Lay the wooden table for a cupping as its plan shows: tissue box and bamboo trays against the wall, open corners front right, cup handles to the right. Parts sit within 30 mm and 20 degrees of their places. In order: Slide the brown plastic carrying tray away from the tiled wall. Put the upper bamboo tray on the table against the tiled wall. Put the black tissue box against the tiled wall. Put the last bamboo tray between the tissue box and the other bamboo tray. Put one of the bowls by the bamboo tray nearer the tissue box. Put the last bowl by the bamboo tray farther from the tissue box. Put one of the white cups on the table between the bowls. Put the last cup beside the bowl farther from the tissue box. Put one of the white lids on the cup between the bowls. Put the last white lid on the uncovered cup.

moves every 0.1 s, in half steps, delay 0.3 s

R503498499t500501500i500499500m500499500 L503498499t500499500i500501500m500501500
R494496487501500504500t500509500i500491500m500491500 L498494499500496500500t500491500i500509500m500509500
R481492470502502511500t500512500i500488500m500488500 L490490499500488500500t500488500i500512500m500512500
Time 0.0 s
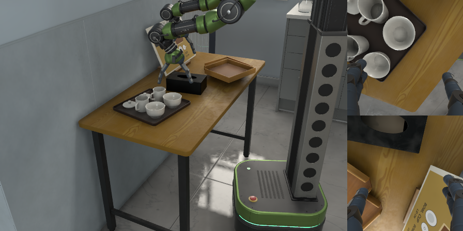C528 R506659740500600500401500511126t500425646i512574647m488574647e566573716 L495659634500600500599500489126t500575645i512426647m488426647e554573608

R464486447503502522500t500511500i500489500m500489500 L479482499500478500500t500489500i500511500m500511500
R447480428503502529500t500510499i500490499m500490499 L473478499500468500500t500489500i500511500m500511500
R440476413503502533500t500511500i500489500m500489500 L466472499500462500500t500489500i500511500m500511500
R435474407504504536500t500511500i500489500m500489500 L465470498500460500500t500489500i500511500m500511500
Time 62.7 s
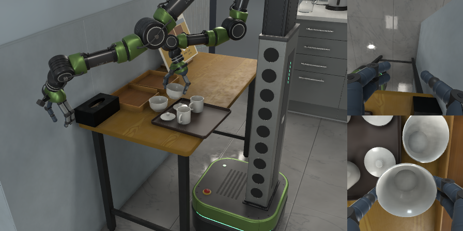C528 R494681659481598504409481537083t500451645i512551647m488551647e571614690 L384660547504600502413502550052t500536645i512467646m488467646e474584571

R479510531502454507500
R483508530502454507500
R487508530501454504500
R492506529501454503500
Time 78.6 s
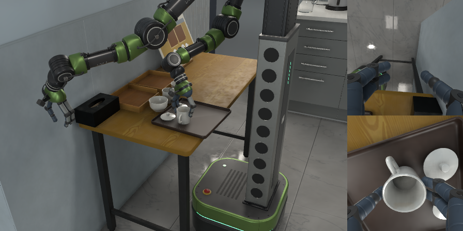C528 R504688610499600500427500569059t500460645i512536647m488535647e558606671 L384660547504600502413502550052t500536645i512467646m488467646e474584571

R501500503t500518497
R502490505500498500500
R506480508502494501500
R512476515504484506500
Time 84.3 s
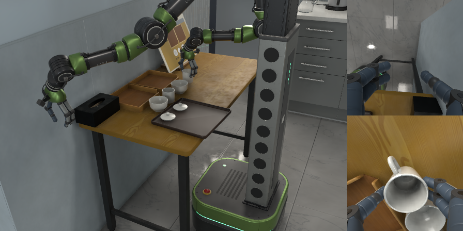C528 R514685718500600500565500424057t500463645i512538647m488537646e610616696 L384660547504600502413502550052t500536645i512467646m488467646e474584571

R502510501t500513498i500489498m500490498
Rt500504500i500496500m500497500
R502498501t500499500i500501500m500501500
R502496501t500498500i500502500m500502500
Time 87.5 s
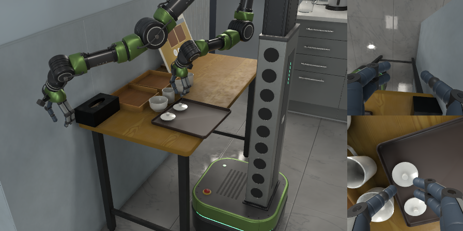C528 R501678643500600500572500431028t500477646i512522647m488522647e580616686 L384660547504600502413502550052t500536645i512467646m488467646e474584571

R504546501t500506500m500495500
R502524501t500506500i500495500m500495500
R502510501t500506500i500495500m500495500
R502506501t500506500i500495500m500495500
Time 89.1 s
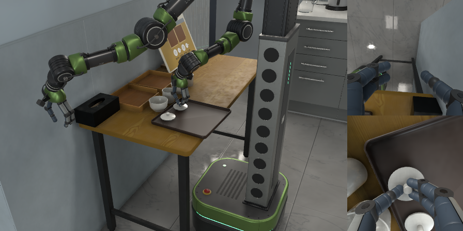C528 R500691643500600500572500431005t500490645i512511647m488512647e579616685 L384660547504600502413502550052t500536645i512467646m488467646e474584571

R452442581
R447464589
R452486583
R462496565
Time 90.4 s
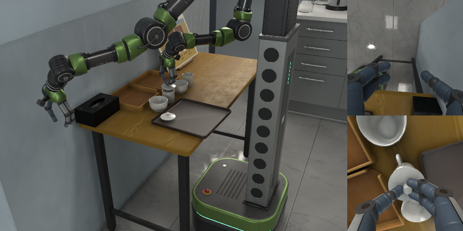C528 R486675667500600500572500431005t500490645i512511647m488512646e578616690 L384660547504600502413502550052t500536645i512467646m488467646e474584571

R502516501
R502510501t500506498i500495498m500495498
R502502501t500502499i500498499m500498499
R504498501t500499500i500501500m500501500
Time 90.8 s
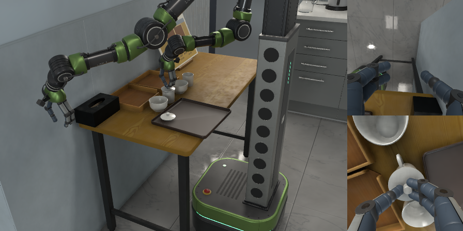C528 R485680668500600500572500431005t500490645i512511647m488512646e578616690 L384660547504600502413502550052t500536645i512467646m488467646e474584571

R504496501t500498500i500502500m500502500
R502492501t500497500i500504500m500504500
R503480499t500496500i500505500m500505500
R501470492t500492500i500508500m500508500
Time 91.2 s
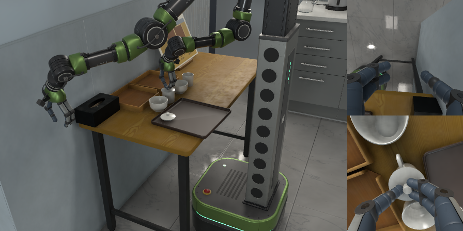C528 R485680668500600500572500431007t500488646i512512647m488513647e578616690 L384660547504600502413502550052t500536645i512467646m488467646e474584571

R501468466i500506500m500504500
R499474436t500496500i500503500m500501500
R500484404t500496500i500503500m500502500
R498494385
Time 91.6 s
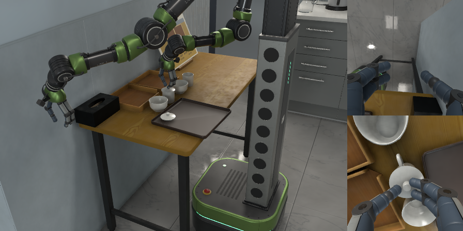C528 R485677667500600500572500431019t500482646i512518647m488519647e577616690 L384660547504600502413502550052t500536645i512467646m488467646e474584571

R500502375
R501506371
R505510372
R507514377
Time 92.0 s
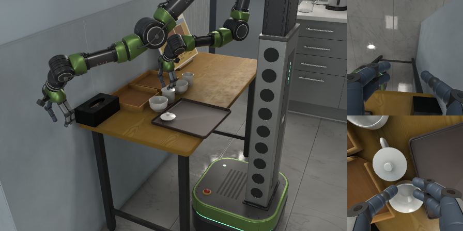C528 R485675650500600500572500431027t500478646i512521647m488521647e570613682 L384660547504600502413502550052t500536645i512467646m488467646e474584571

R507514396500500500500
R507512420
R506506453
R505502479
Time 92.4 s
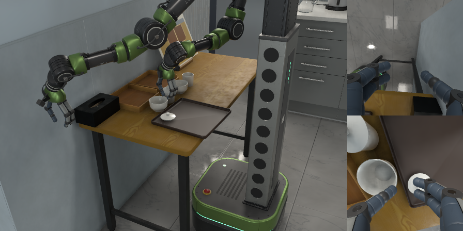C528 R485677627500600500572500431028t500477646i512522647m488522647e562607669 L384660547504600502413502550052t500536645i512467646m488467646e475584571

hold
hold
hold
R501528503498500499500
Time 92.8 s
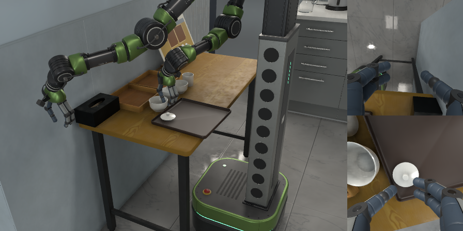C528 R485678618500600501572501431028t500477646i512522647m488522647e560605665 L384660547504600502413502550052t500536645i512467646m488467646e475584571

R501556503
R502570505
R503564503t500505500i500496500m500496500
R501544503i500495500m500495500
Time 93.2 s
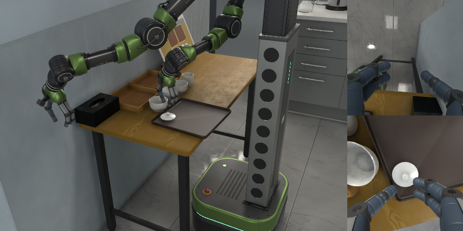C528 R485681619500600500572500431028t500477646i512522647m488522647e559604664 L384660547504600502413502550052t500536645i512467646m488467646e475584571

R502524501t500505500i500495500m500495500
R502510501t500505500i500495500m500495500
R504504501t500505500i500495500m500495500
R504504501t500505500i500495500m500495500
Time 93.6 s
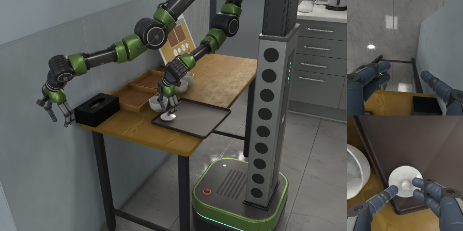C528 R485692619500600500572500431020t500481646i512519647m488519647e556602661 L384660547504600502413502550052t500536645i512467646m488467646e475584571

Rt500505500i500495500m500495500
R502504501t500505500i500495500m500495500
Rt500500499i500495500m500499500
Rt500503499i500498499m500498499
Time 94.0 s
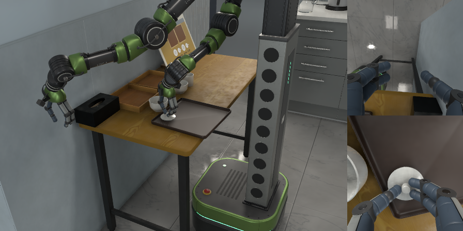C528 R485693619500600500572500431010t500486646i512513647m488513647e555601661 L384660547504600502413502550052t500536645i512467646m488467646e475584571

R504498501t500506497i500497498m500496498
R505486504t500510496i500495497m500494497
R509474512t500508497i500495498
R520466533m500494498
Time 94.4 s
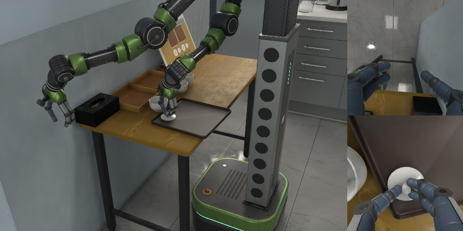C528 R485693619500600500572500431007t500488646i512511647m488512647e555601661 L384660547504600502413502550052t500536645i512467646m488467646e474584571

R537464558
R554466583t500508497i500494498m500493498
R561468598
R564474607
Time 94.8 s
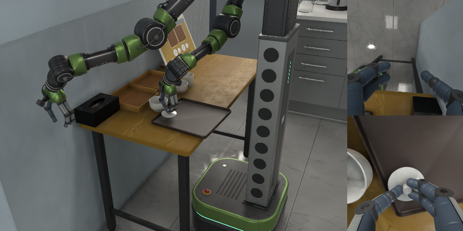C528 R488688623500600500572500431005t500489645i512511646m488512647e562607668 L384660547504600502413502550052t500536645i512467646m488467646e475584571

R562476613m500493497
R557478614
R550478615
R541478618
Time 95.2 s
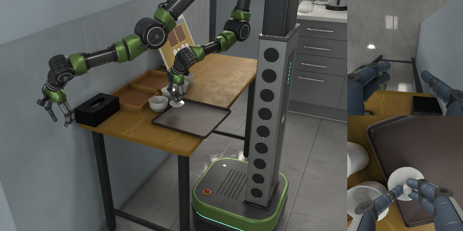C528 R499683642500600499572500431005t500489645i512511646m488512647e578615684 L384660547504600502413502550052t500536645i512467646m488467646e474584571

R533478622
R526478624
R522480624
R520482624
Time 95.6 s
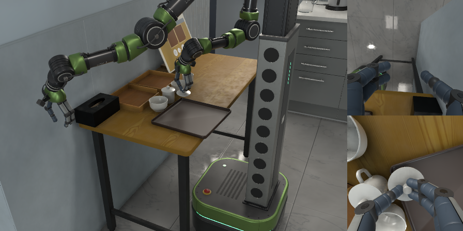C528 R506679663500600499572499431005t500489645i512511646m488512647e593618697 L384660547504600502413502550052t500536645i512467646m488467646e474584571

R520486624
R519488626
R519488626
R517490625
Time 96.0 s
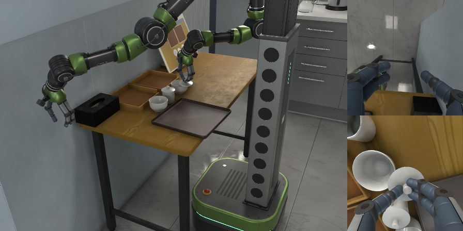C528 R510676685500600499572499431005t500489645i512511646m488512647e605617701 L384660547504600502413502550052t500536645i512467646m488467646e474584571

R515494620
R512498604
R509498582
R506498549
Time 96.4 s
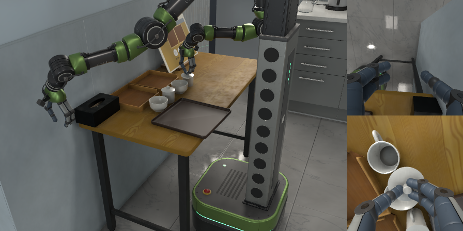C528 R513675708500600499572499431005t500489645i512511646m488512647e612616698 L384660547504600502413502550052t500536645i512467646m488467646e474584571

hold
hold
R502500501
hold
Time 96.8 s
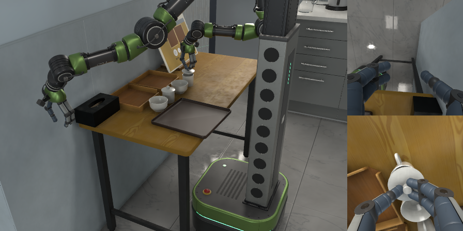C528 R514675718500600499572499431005t500489645i512511646m488512647e613616695 L384660547504600502413502550052t500536645i512467646m488467646e474584571

R502502501
R501510503
R499522504
R499528504
R499526504
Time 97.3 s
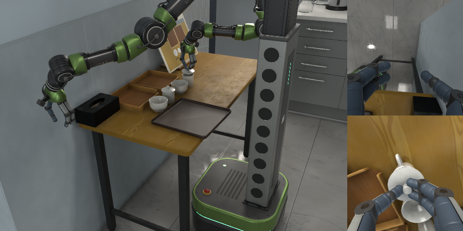C528 R514675718500600500572500431005t500489645i512511646m488512647e612616695 L384660547504600502413502550052t500536645i512467646m488467646e474584571

R501518503
R502510501t500505498i500495498m500494498
Rt500502499i500498499m500498499
R504498499t500499500i500501500m500501500
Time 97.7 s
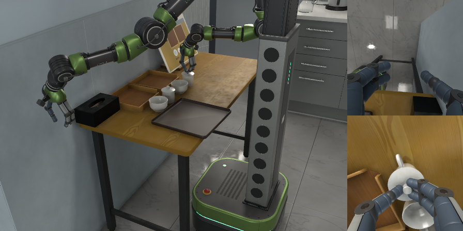C528 R513680719500600500572500431005t500489645i512511646m488512647e611616695 L384660547504600502413502550052t500536645i512467646m488467646e474584571

R504496501t500498500i500503500m500503500
R504492501t500497500i500504500m500504500
R502480501t500496500i500505500m500504500
R506466500t500493500i500507500m500507500
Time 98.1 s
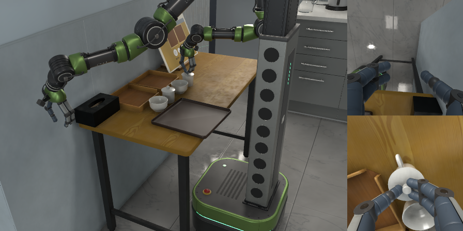C528 R514680719500600500572500431008t500487645i512512646m488513647e612616695 L384660547504600502413502550052t500536645i512467646m488467646e474584571

R518448498m500505500
R536434494m500503500
R556420490t500490500i500510500m500509500
R574410488t500482500i500517500m500517500
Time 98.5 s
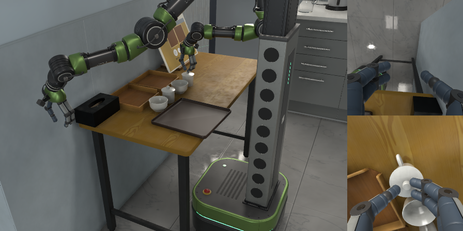C528 R514675719500600500572500431021t500481645i512518646m488519646e613616695 L384660547504600502413502550052t500536645i512467646m488467646e474584571

R583408487t500478500i500522500m500522500
R583412487
R572426487
R556442490
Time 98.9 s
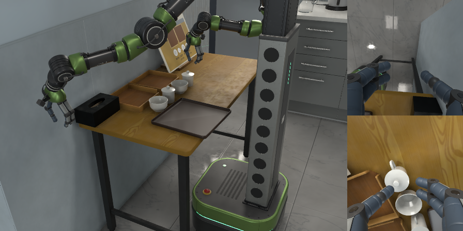C528 R526660717500600500572500431052t500465646i512533647m488533647e624612693 L384660547504600502413502550052t500536645i512467646m488467646e474584571

R536464496
hold
hold
R502500501
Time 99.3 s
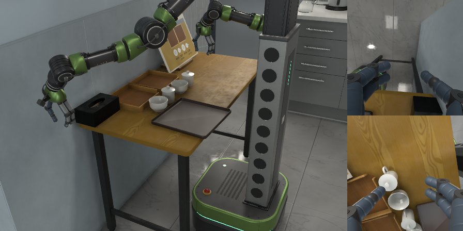C528 R536648715500600500572500431069t500456645i512543646m488543647e634609693 L384660547504600502413502550052t500536645i512467646m488467646e474584571

hold
hold
hold
hold
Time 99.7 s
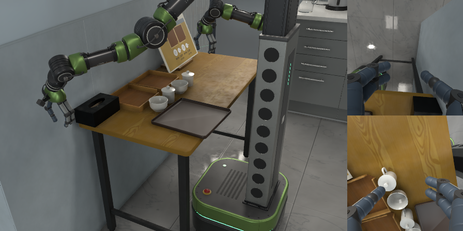C528 R537648715500600500572500431069t500456645i512543646m488543647e634608693 L384660547504600502413502550052t500536645i512467646m488467646e474584571

hold
hold
hold
hold
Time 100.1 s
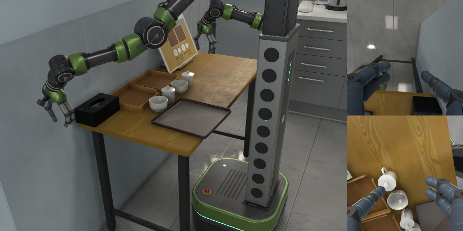C528 R537648715500600500572500431069t500456645i512543646m488543647e634608693 L384660547504600502413502550052t500536645i512467646m488467646e474584571

hold
hold
hold
hold
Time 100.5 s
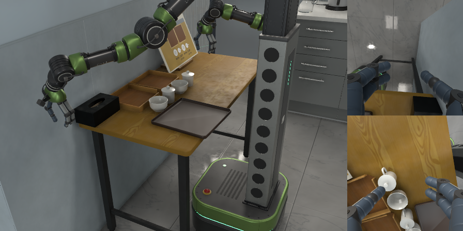C528 R537648715500600500572500431069t500456645i512543646m488543647e634608693 L384660547504600502413502550052t500536645i512467646m488467646e474584571

done
